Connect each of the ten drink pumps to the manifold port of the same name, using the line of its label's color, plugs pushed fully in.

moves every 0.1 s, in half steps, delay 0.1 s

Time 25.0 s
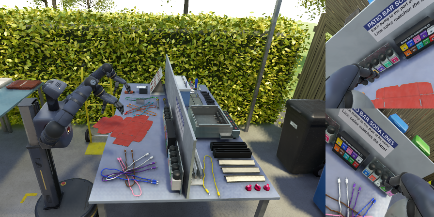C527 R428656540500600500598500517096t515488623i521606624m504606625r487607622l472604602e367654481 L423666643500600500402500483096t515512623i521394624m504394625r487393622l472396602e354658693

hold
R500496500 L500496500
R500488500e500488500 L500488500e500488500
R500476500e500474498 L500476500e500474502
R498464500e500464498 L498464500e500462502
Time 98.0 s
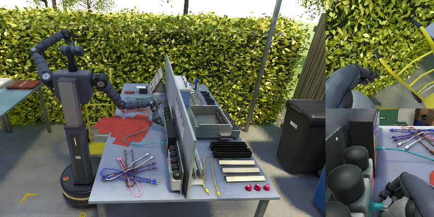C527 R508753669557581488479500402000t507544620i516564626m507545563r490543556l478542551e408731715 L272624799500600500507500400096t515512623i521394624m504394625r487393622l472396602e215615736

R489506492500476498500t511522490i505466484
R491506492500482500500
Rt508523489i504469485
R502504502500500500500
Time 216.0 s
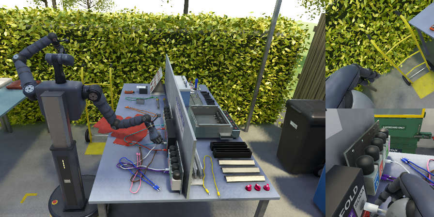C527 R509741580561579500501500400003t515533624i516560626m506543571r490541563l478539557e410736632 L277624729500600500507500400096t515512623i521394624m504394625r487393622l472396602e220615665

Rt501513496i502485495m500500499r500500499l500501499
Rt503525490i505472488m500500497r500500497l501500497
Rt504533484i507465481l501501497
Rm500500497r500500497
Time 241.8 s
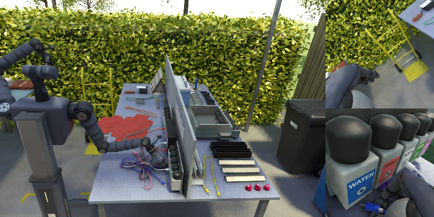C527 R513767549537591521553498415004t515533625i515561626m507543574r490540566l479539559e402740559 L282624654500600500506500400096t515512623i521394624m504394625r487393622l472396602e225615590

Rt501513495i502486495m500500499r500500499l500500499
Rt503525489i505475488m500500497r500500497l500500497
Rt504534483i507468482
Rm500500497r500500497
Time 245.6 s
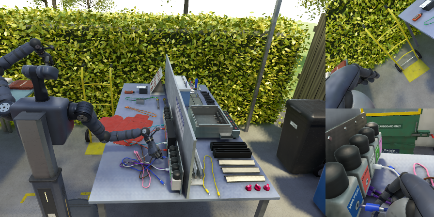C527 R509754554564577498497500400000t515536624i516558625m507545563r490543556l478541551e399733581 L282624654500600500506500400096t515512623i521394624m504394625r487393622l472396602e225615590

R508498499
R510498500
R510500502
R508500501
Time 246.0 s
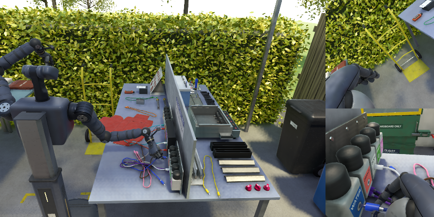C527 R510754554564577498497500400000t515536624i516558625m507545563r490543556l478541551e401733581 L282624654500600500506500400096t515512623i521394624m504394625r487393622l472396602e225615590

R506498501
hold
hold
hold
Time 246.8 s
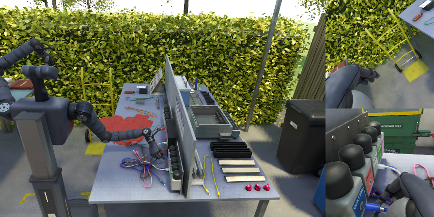C527 R511755554563577498497500400000t514536624i516558625m507545563r490543556l478541551e402733581 L282624654500600500506500400096t515512623i521394624m504394625r487393622l472396602e225615590

hold
R508500499
hold
hold
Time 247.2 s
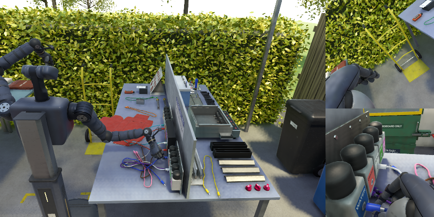C527 R512755554563577498497500400000t514537623i516558625m507545563r490543556l478541551e403732581 L282624654500600500506500400096t515512623i521394624m504394625r487393622l472396602e225615590

R508502499
hold
R510502500
hold
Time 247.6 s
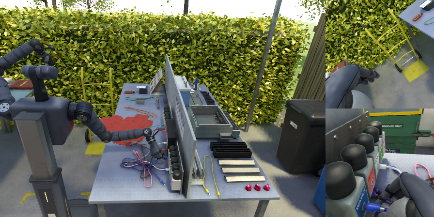C527 R512755554563577498497500400000t514537623i516558625m507545563r490543556l478541551e403732581 L282624654500600500506500400096t515512623i521394624m504394625r487393622l472396602e225615590

R510502502
Rt511531485i507468483
hold
hold
R506500501502498498500t506516494i503483493
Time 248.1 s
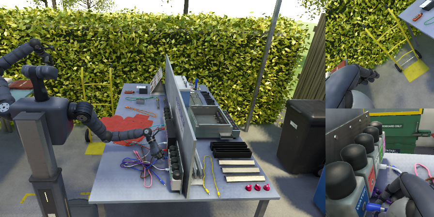C527 R512755554563577498496500400000t514537623i516558625m507545563r490543556l478541551e403732581 L282624654500600500506500400096t515512623i521394624m504394625r487393622l472396602e225615590

R500498500500496498500t499500500i500499500
R494496499500494500500t500499500i500501500
R492496499500494500500t500498500i500501500
R492496501i500500499
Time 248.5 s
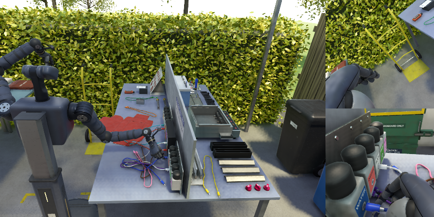C527 R512754554564577500499500400003t513535624i515561626m507545563r490543556l478541551e402733580 L282624654500600500506500400096t515512623i521394624m504394625r487393622l472396602e225615590

R494498501
hold
hold
Rt501502501i500499500m499499512r500497510l501498509
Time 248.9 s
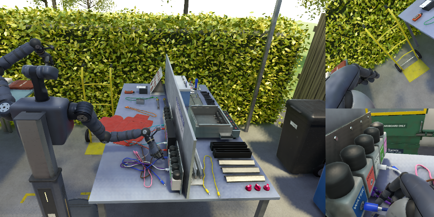C527 R511754554564577501501500400004t514534624i515563625m507545563r490543556l478541551e401733580 L282624654500600500506500400096t515512623i521394624m504394625r487393622l472396602e225615590

Rt501503501i500499500
R498498500i500499500
Rt501505500
Rt501507498i501492498
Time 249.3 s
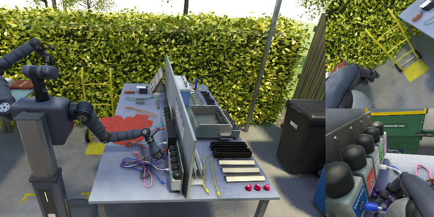C527 R511754554564577501501500400002t514536625i515563626m506543574r490540565l479539559e400733580 L282624654500600500506500400096t515512623i521394624m504394625r487393622l472396602e225615590

Rt503519492i504479492m500500497r500500498l500500498
Rt504530485i506468485r500500497
Rt504532483i506466482m500500497l501500497
Rt504531484i505466483m500500497r500500497l501501497
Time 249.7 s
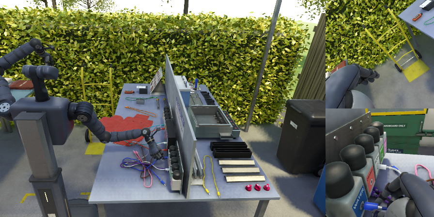C527 R511754554564577501501500400000t515539624i516561625m506544572r490540563l478539558e400733580 L282624654500600500506500400096t515512623i521394624m504394625r487393622l472396602e225615590

Rm500500497r500500497
R500498500m500500497l501500498
R506498503500504500500m500500497r500501497l500500498
R513498506500510500500
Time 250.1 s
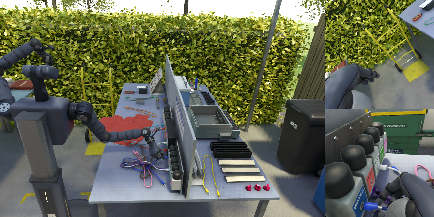C527 R511754554564577500500500400000t514539624i516561625m506544569r490540560l479540555e400733580 L282624654500600500506500400096t515512623i521394624m504394625r487393622l472396602e225615590

R521498510500518500500m500500497r500501497l500500498
R526500513500520500500
R528500515500516498500t509529485m500500497r500501498l500501498
R530500513500510498500t509529485m500500497
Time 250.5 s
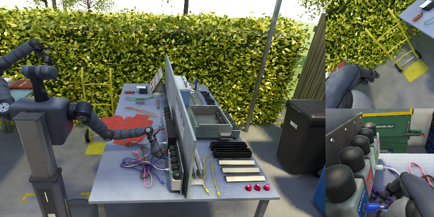C527 R513754555563577491486500401000t510541622i516563626m506544565r490541557l478540553e406730583 L281624654500600500506500400096t515512623i521394624m504394625r487393622l472396602e225615590

R532502514500504498500
R530502513t510527486m500501499r500501499l500501499
R526504513
hold
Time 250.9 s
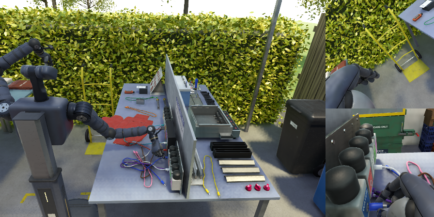C527 R514753556562577488481500402000t506545621i515565626m506545563r490542556l478541551e410728584 L281624653501600500506500400096t515512623i521394624m504394625r487393622l472396602e225615590

hold
R526502515500498498500
R525500521500502498500
hold
R518500513
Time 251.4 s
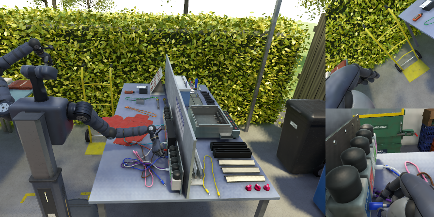C527 R515753557562577486478499402000t508546620i515566626m506545563r490543556l478542551e411727585 L281624653500600500506500400096t515512623i521394624m504394625r487393622l472396602e225615590

hold
hold
R504504499502480498500t511522489i507461482
R492506488502468498500
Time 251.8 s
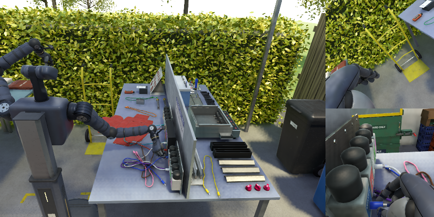C527 R515753557562577486478499402000t508547620i515567626m506545563r490543556l478542551e412727585 L281624653500600500506500400096t515512623i521394624m504394625r487393622l472396602e225615590

R492506488500476498500t509522489i506463484
R499504496i506467485
R506504503
R511504506500502500500t506525487i505469486 L502500500
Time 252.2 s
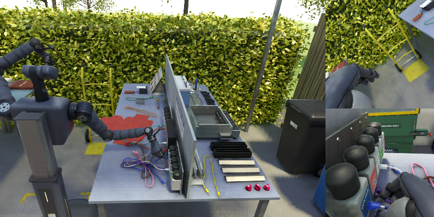C527 R514754556564577496493500400000t511542622i516564626m506545563r490543556l478542551e405731583 L282624654500600500507500400096t515512623i521394624m504394625r487393622l472396602e225615590

R511504504
R511504504
R509504506t508526487
hold
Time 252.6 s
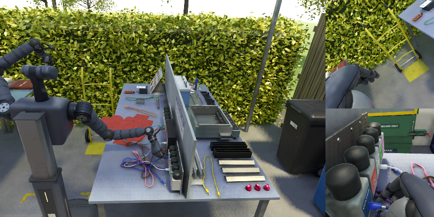C527 R514754556564577495492500400000t509542622i515564626m506545563r490543556l478542551e406730583 L282624654500600500507500400096t515512623i521394624m504394625r487393622l472396602e225615590

Rt506520491i504476491
R506504499500494500500t502507498i501492498 L504500501
R503504494500488500500t500499500i500501500
R502504490500484500500t500498500i500502500
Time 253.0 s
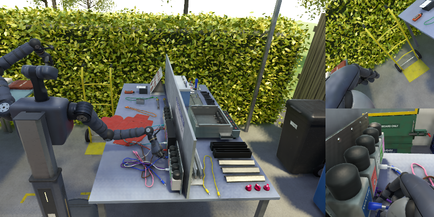C527 R514754556564577495492500400000t509542622i515564626m506545563r490543556l478542551e406731583 L282624654500600500506500400096t515512623i521394624m504394625r487393622l472396602e225615590

R498502487500486500500t500497500i500503500
R498502489500492500500t500497500i500504500
Rt500499499i500502500
Ri500499500
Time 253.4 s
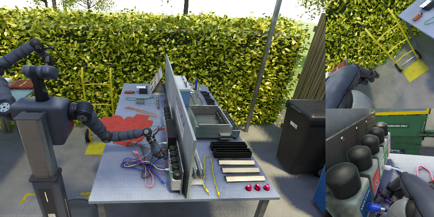C527 R514754555564577502502500400005t509536623i515568626m506545563r490543556l478542551e403733581 L282624654500600500506500400096t515512623i521394624m504394625r487393622l472396602e225615590

R500500498i500499500
R498496498i500499500
R484480497t500503499
R469464493500500502500
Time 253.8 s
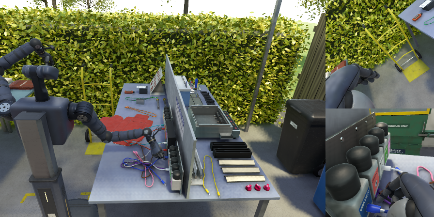C527 R513753554564577502502500400007t509534622i515568626m506545563r490543556l478542551e403733580 L282624654500600500506500400096t515512623i521394624m504394625r487393622l472396602e225615590

R455468470500498514500
R448480446499498526500t503495501i500498499m500498503r500500503l501498502
R447490432498498534500t504493502m500499503r500499504l500499503
R448494428498498536500t504493502m500499508r500498507l501498506e518504481
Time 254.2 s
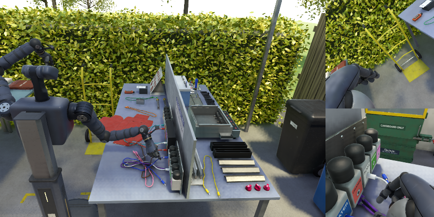C527 R504748548555583502503500400004t510536622i515567626m506545563r490543556l478541551e400733581 L282624654500600500506500400096t515512623i521394624m504394625r487393622l472396602e225615590

R448496426500498536500t503496502i500499500r500499504l500499504
R448496426500498536500t502498501m500500504r500500504
R448496428497498538500m500500502r500500502l500500502
R449496430498498536500i500499500m500500502r500500502
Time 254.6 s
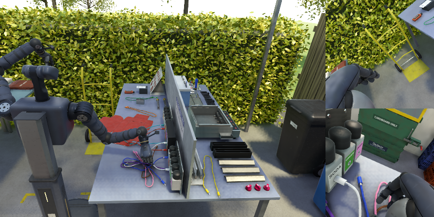C527 R490747529527596502505500400010t514529624i515566625m506543571r490541563l478539557e404734577 L282624654500600500506500400096t515512623i521394624m504394625r487393622l472396602e225615590

R456498439499498530500r500500502
R466498451498498524500m500500502r500500502l501500502
R480498472498500514500m500500502r500499501
R493498493499500506500r500499501
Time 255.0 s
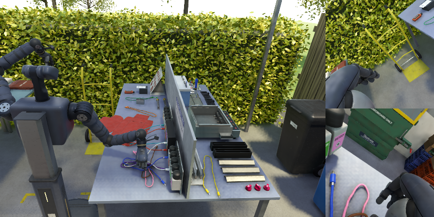C527 R481746517507600501507500400010t514529624i515565625m506543573r490541566l479539559e409734571 L282624654500600500506500400096t515512623i521394624m504394625r487393622l472396602e225615590

hold
hold
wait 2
Rt500498500i500502500m500501501
Rt500490502i500512502m499501510
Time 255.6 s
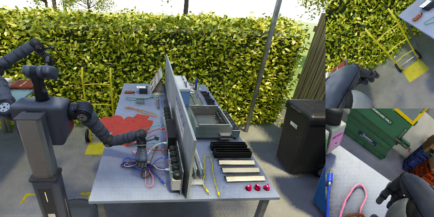C527 R480746517505600500507500400010t514529624i515565625m506543574r490540566l479539560e410734571 L282624654500600500506500400096t515512623i521394624m504394625r487393622l472396602e225615590

Rt500476502i502525502m498514534
Rt501467500i505533499m497541547
Rt501469498i505526498m500560539
Rt501479497i506517497m502544519
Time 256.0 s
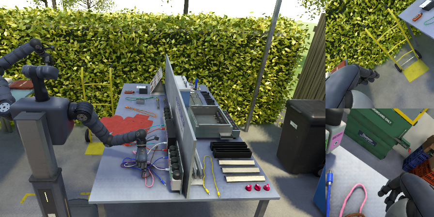C527 R480746517505600500507500400036t514514626i516583628m505548597r490540566l479539560e410734571 L282624654500600500506500400096t515512623i521394624m504394625r487393622l472396602e225615590

Ri504508498m502524502
Rt500496499i503503499m501510499
hold
R500508500t499508501i501489501m500490500
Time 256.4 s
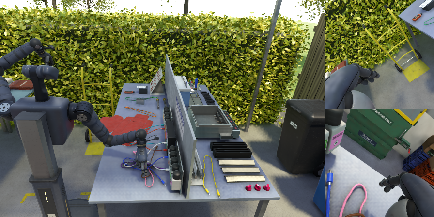C527 R480746517505600500507500400096t516488623i523605624m506600625r490540566l479539560e410734571 L282624654500600500506500400096t515512623i521394624m504394625r487393622l472396602e225615590

R500522500t500512501i500484501e489506494
R500532500t500513501i500486501m500488500
R500534498t500513500i500488500m500488500
R502534500t500513500i500488500m500488500
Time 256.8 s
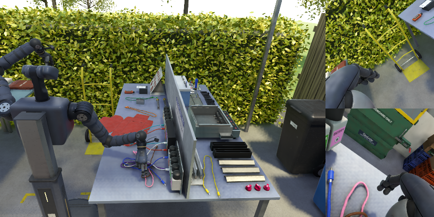C527 R480751517505600500507500400078t515499624i524591625m506593625r490540566l479539560e408735570 L282624654500600500506500400096t515512623i521394624m504394625r487393622l472396602e225615590

R500534502t500513500i500489500m500488500
R500524500t500512500i500488500m500488500
R500510500t500511500i500488500m500488500
Rt500510500i500488500m500488500
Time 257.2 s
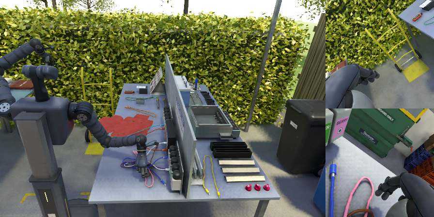C527 R480757517505600501507500400053t515512624i524579626m506580625r490540566l479539560e405736570 L282624654500600500506500400096t515512623i521394624m504394625r487393622l472396602e225615590

Rt500509500i500488500m500488500
Rt500510500i500494500m500495500
Rt500510500i500495500m500495500
Rt500502499i500497499m500498499
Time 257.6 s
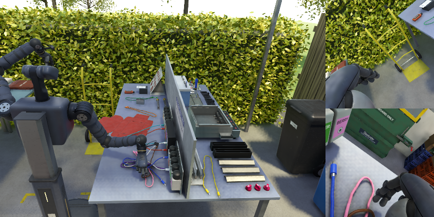C527 R480758517505600500507500400024t515525624i524563626m506564625r490540566l479539560e405736570 L282624654500600500506500400096t515512623i521394624m504394625r487393622l472396602e225615590

Rt501511497i499492498m500491498r500500498l500500498
Rt500502499i500498499m500499499r499500500l500499500
Rt501511498i499495499m500496499r500500498l500500499
Rt499497501i501504501m500503501r500500501l500500501
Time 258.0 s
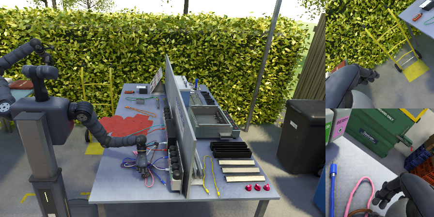C527 R480758517505600500507500400008t516535623i523557624m506559624r490540565l479539559e405736570 L282624654500600500506500400096t515512623i521394624m504394625r487393622l472396602e225615590

Rt500501500i500500501m500498500
Rt499495502i501504501m500502501
hold
Ri500502500
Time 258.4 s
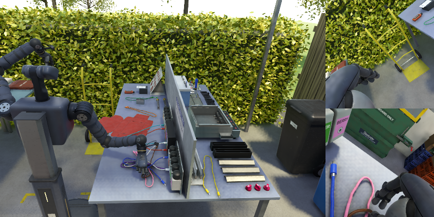C527 R480758517505600500507500400011t515534624i524560625m506560625r490540566l478539559e405736570 L282624654500600500506500400096t515512623i521394624m504394625r487393622l472396602e225615590

hold
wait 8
R504502501500492502500
R508504501501482504500
R510506502501474504500
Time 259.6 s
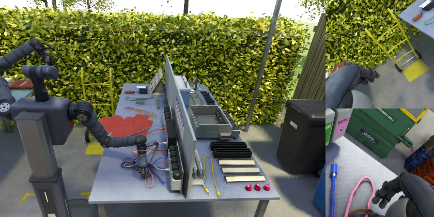C527 R481758517505600500508500400014t515532624i524561625m506561625r490540566l478539560e405736570 L282624654500600500506500400096t515512623i521394624m504394625r487393622l472396602e225615590

R512506502501468506500
R513506504503466507500
R515506505503466507500
R513508504503466507500
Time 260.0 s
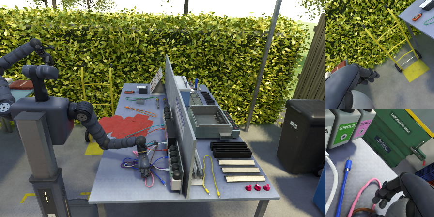C527 R483759518499600502532502405014t515532624i524561625m506561625r490540566l478539560e404738566 L282624654500600500506500400096t515512623i521394624m504394625r487393622l472396602e225615590

R513508504501466506500e495508469
R512510502501470506500
R510512502501476504500
R506516501502486502500
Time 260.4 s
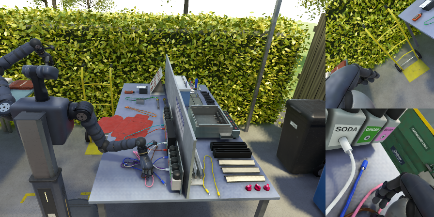C527 R486761519493600502554506416014t515532624i524561625m506561625r490540566l478539560e403739560 L282624654500600500506500400096t515512623i521394624m504394625r487393622l472396602e225615590

R500518502
R498520502
R500520500
R500512500
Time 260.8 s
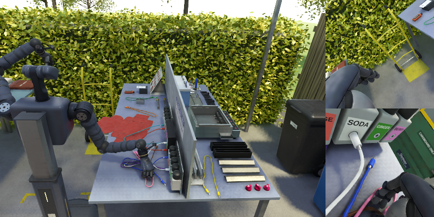C527 R486765519492600502559507420014t515532624i524561625m506561625r490540566l478539560e402740559 L282624654500600500506500400096t515512623i521394624m504394625r487393622l472396602e225615590

hold
hold
hold
Rt500506500i500495500m500496500
hold
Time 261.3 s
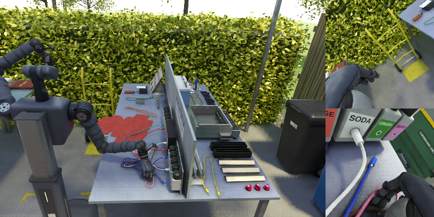C527 R486767519492600503559507420014t515532624i524561625m506561625r490540566l478539560e401740559 L282624654500600500506500400096t515512623i521394624m504394625r487393622l472396602e225615590

Rt500506500i500495500m500496500
Rt500505500i500495500m500496500
Rt500505500i500495500m500496500
Rt500506500i500494500m500495500
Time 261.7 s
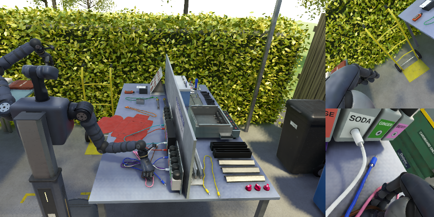C527 R486767519492600503559507420004t515538625i524556626m506557625r490540566l478539560e401740559 L282624654500600500506500400096t515512623i521394624m504394625r487393622l472396602e225615590

Rt500509499i500493499m500494500
Rt500504499i499492498m500493499
Ri499496499m500492499
Rt500510497i498494498m500495497
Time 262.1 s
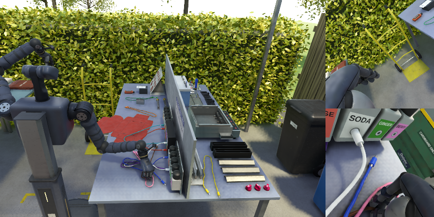C527 R486767519492600503559507420001t515537626i525553627m506555627r490540566l478539560e401740559 L282624654500600500506500400096t515512623i521394624m504394625r487393622l472396602e225615590

Rt501519494i497492497m499493496r500500498l501500498
Rt502526491i496488496m499491494r500500497
Rt502528490i496487495m499488494l501500497
Rr500500497
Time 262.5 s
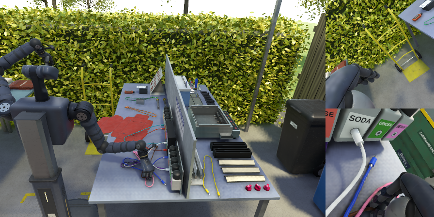C527 R487767519492600503559507420000t515537626i524552626m506553627r490540564l479539558e401740559 L282624654500600500506500400096t515512623i521394624m504394625r487393622l472396602e225615590

Rr500500497l501500497
R500500500m498488493
Rt502528489r500500497l500500498
R497496493500504498500l500500498
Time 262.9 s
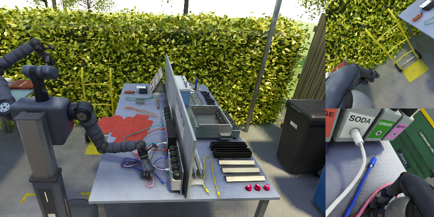C527 R487767519492600503559507420000t515538626i525551626m507553627r490540561l479539555e401740559 L282624654500600500506500400096t515512623i521394624m504394625r487393622l472396602e225615590

R493490483501512494500i496488495r500501497l500500498
R489486472500518490500l500501498
R484482463500524486500
R483478456502528486500r499501498l500501499
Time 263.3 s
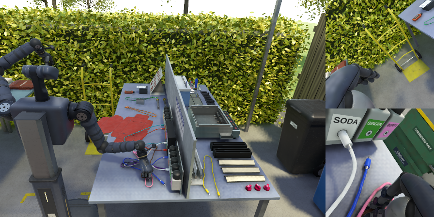C527 R486765517495600504554505416000t515538626i525550625m507553627r491540558l479539553e401740559 L282624654500600500506500400096t515512623i521394624m504394625r487393622l472396602e225615590

R483476456502526486500l500501499
R483476456500524486500r500501499
R481476456500524488500r500502499l500501499
R481474456500522488500
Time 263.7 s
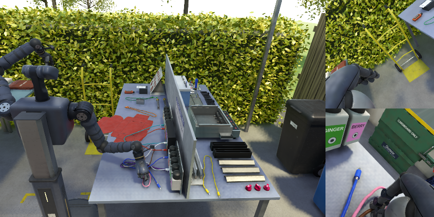C527 R482760506509600505535501406000t515538626i525550625m507553626r490541556l478541551e401740560 L282624654500600500506500400096t515512623i521394624m504394625r487393622l472396602e225615590

R481474456502520490500
R484472455502516490500
R484470455501514492500
R482470454501514492500
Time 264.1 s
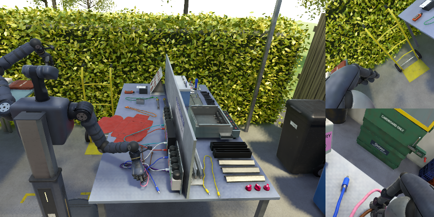C527 R479754497518598504520500402000t515538626i525550625m507552626r490543556l478542551e403740559 L282624654500600500506500400096t515512623i521394624m504394625r487393622l472396602e225615590

R480470454499514492500e510500477
R482470454499512494500
R483472458501512494500
R487478469501510494500
